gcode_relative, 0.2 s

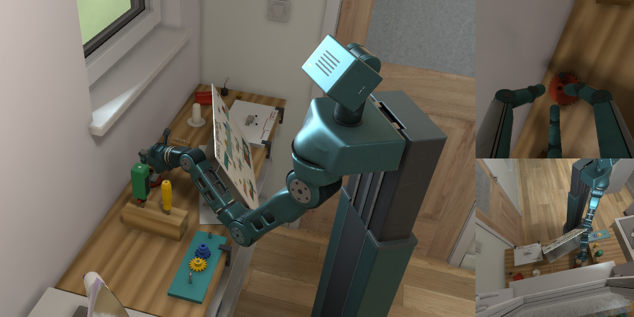R 436 -504 869, 31 -53 -79, -67 47 -58, 37, tips 0 -27 152, 23 14 152, -23 13 152. Base. Camera 506 835 1927, -21 -77 -60, -97 22 6

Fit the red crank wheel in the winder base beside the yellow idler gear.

G91 G1 X0.0 Y-5.2 Z-9.1 A0.0 B0.0 C0.0 S37.1
